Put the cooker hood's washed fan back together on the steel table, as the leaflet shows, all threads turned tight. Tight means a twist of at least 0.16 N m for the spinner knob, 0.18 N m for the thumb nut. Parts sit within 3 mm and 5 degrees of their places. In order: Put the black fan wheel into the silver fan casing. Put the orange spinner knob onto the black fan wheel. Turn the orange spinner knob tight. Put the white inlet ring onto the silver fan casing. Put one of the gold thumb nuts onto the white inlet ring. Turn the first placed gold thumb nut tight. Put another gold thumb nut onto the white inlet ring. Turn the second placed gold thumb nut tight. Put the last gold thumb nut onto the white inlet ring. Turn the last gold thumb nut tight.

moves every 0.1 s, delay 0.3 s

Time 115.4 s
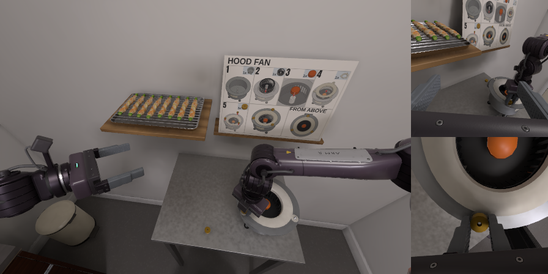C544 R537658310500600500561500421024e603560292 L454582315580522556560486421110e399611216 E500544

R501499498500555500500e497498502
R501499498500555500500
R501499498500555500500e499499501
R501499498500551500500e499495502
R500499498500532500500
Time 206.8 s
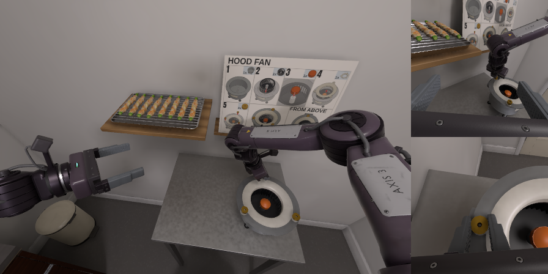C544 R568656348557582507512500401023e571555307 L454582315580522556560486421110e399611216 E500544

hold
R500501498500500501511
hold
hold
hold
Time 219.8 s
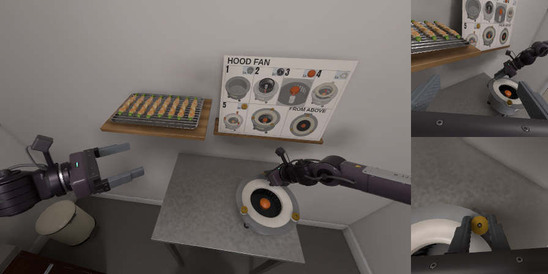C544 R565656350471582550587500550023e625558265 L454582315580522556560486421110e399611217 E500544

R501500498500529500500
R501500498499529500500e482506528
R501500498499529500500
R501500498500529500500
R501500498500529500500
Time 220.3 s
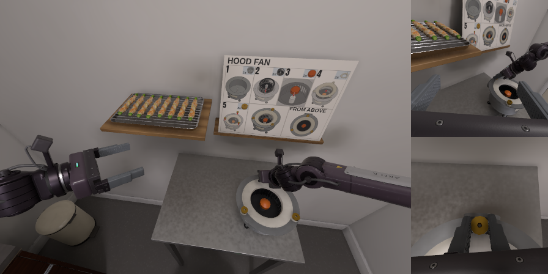C544 R566656350503582558600500495023e621562271 L454582315580522556560486421110e399611216 E500544

R501500498500529500500
R501500497500529500500e464513530
R501501497499529500500e460501532
R500501496499529500500e456483534
R500501496499529500500e451471533
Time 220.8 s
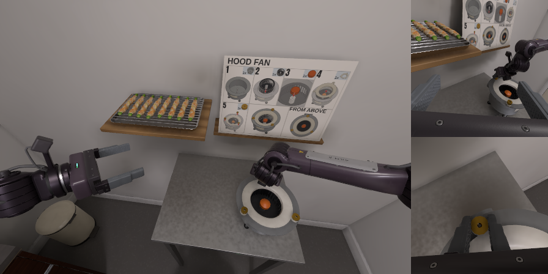C544 R567656349533582547582500443023e607569286 L454582315580522556560486421110e400611216 E500544

R500501496499529500500e452471527
R500501496499530500500e454478520
R500501496499530500500e457485514
R500501496499529500500e460493510
R500501496499527500500e464499507
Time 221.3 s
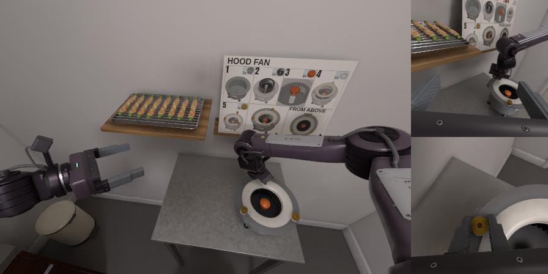C544 R568656349553582524540501408023e584560303 L454582315580522556560486421110e400611216 E500544

R499501497500517501500e477501505
R499501498500506501500
hold
hold
R499501498500500501511
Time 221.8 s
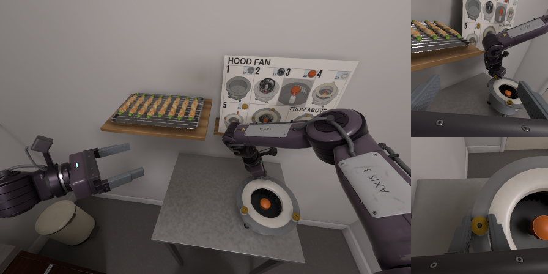C544 R568656348558582496493501400023e567555307 L454582315580522556560486421110e400611216 E500544

hold
hold
hold
R500500498
hold
R501499499500498500500
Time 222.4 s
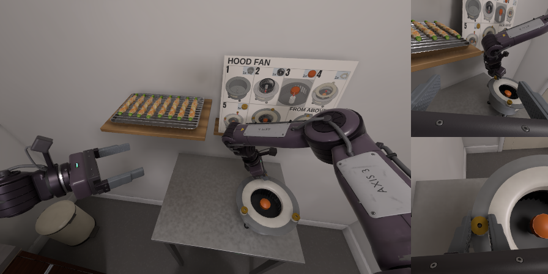C544 R568656348558582496492501400027e566556307 L454582315580522556560486421110e400611216 E500544

R501500499500487500500
R501499500500475500500
R501499501500470500500
R501499500500469500500
R501500500500469501500
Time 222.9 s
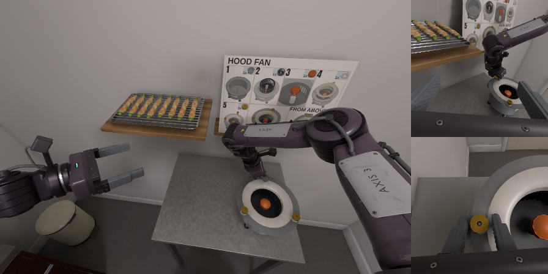C544 R568657348558582500500500400034e568554307 L454582315580522556560486421110e400611216 E500544

R500500500500469501500e528493492
R500500500500470500500e536500487
R500500500500470500500e545508481
R500500500500469501500e549508476
R500500500500469501500e550509469
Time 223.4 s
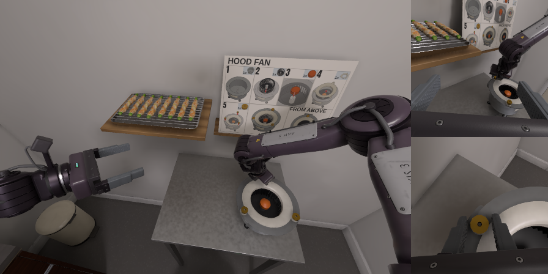C544 R567656349548582532556500417034e581547304 L454582315580522556560486421110e400611216 E500544

R500499500501469500500e548510464
R499499500501469500500e544510462
R498500499500469500500e538511461
R498499500500469501500e533512460
R498499500500469501500e527514462
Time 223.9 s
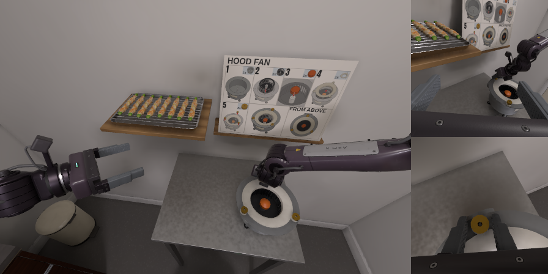C544 R566656349522582553592500461034e606550290 L454582315580522556560486421110e399611216 E500544

R499500499500469501500e519511469
R499500499500468501500
R498499500500468501500
R498500499500469501500
R498499498501471500466
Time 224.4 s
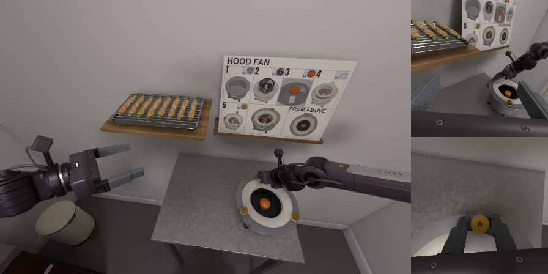C544 R565656350490582556598499518034e622557270 L454582315580522556560486421110e399611217 E500544

R499499498501482500500
hold
hold
hold
hold
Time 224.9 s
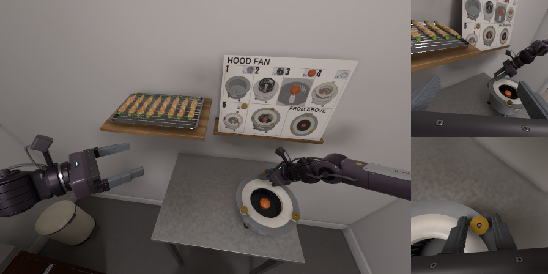C544 R565656349463582544577500564034e624556266 L454582315580522556560486421110e399611217 E500544

hold
hold
R501500499500512500500
R501500499500524500500
R501500500499528500500
R501500499499528500500
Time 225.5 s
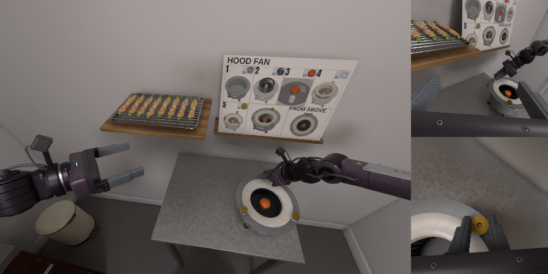C544 R565656349464582545578500563023e624556266 L454582315580522556560486421110e399611217 E500544

R501500499500528500500
R501500499500528500500e490503518
R501500499500528500500
R501500499500529500500
R502500498500529500500
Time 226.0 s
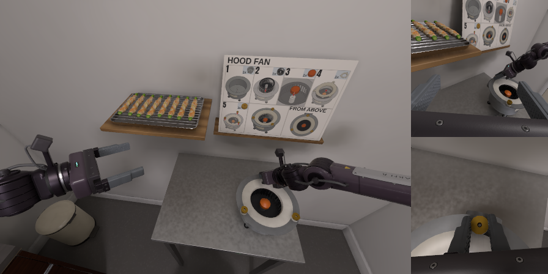C544 R566656350492582557599500515023e623558268 L454582315580522556560486421110e399611217 E500544

R502500498500529500500
R502500498500530500500e471512532
R502500498500530500500
R502500498500530500500
R501500498500531501500e462510529
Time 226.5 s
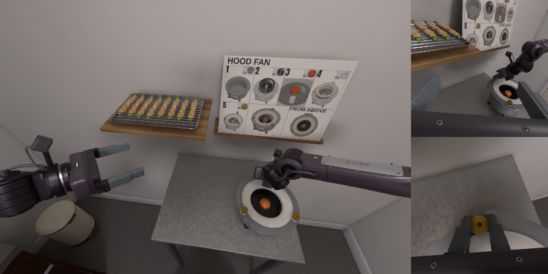C544 R567656349521582553593500463023e614562280 L454582315580522556560486421110e399611216 E500544

R501500498500531501500e459498530
R501500498499528500500e459487528
R501500498500518500500
hold
hold
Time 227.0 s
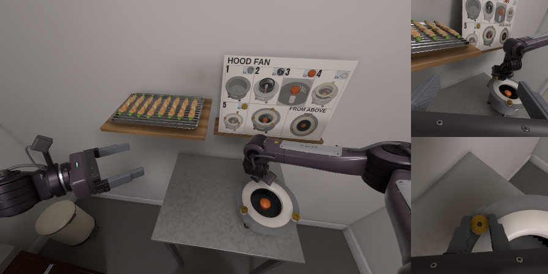C544 R567656349546582535560500420025e596566296 L454582315580522556560486421110e399611217 E500544

hold
R501499498499500501510
hold
hold
hold
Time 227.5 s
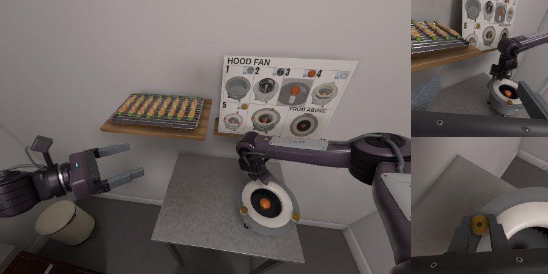C544 R567656349550582530551500414024e589564300 L454582315580522556560486421110e399611216 E500544

hold
hold
R500500500
hold
hold
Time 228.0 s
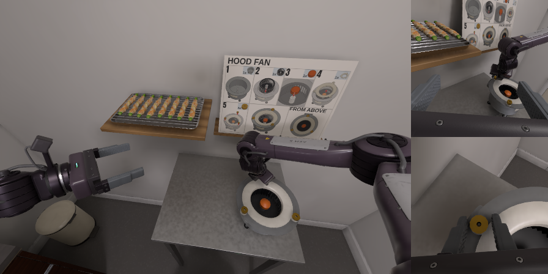C544 R567656349549582529551500414034e590564299 L454582315580522556560486421110e400611216 E500544

hold
R501499498
R503494499502498501500e504491499
R505484501503496504500e515478495
R516482502504491507509e534476481
R534489503505485508500e555480462
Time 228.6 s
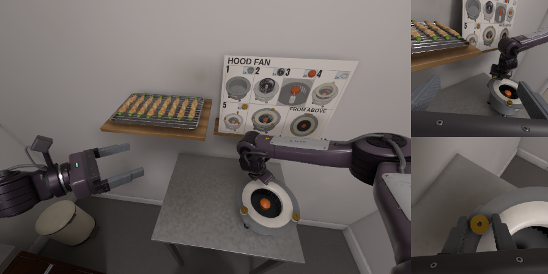C544 R567656349549582530552500414034e590564299 L454582315580522556560486421110e400611216 E500544

R549492501503480504530e560485449
R557489496499478497500
R557487493498477493536
R553487492499477494500
R545487493500481496500e528505441
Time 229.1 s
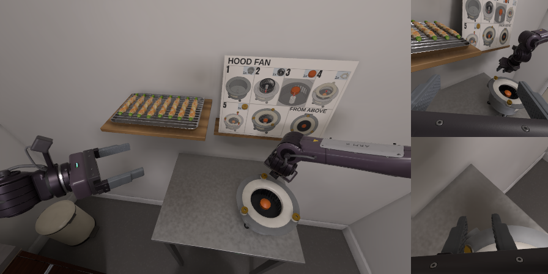C544 R583649350532584544571509430040e611553285 L454582315580522556560486421110e399611216 E500544

R535490494500488496500 Le497499502
R521493496499493497500
R508497498
R501500499
hold
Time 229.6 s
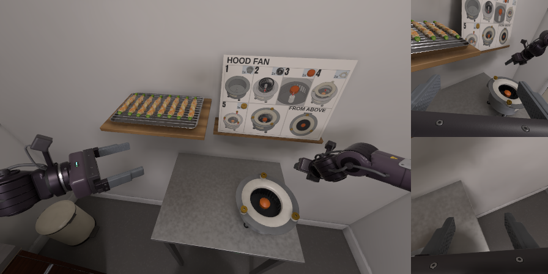C544 R606643348525582552590501456070e628552255 L454582315580522556560486421110e398611217 E500544

hold
hold
hold
hold
hold
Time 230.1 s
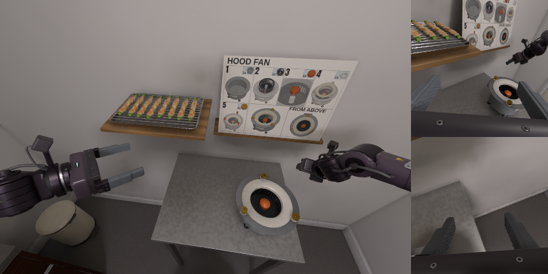C544 R609643347524582552591500458070e629552253 L454582315580522556560486421110e399611216 E500544

hold
hold
hold
hold
hold
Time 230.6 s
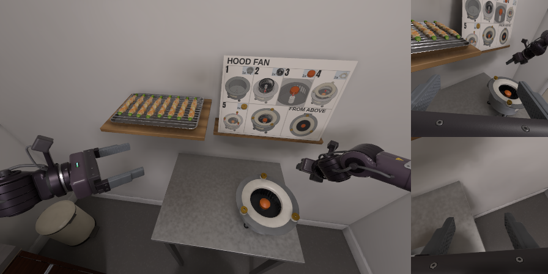C544 R609643347524582552591500458070e629552253 L454582315580522556560486421110e399611216 E500544

hold
hold
hold
hold
hold
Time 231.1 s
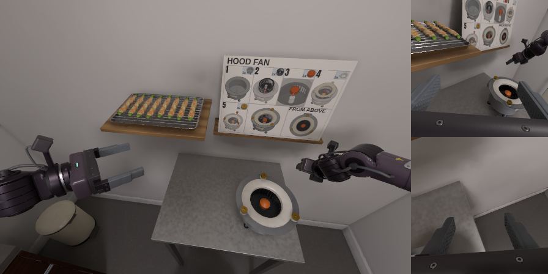C544 R609643347524582552591500458070e629552253 L454582315580522556560486421110e399611216 E500544

done
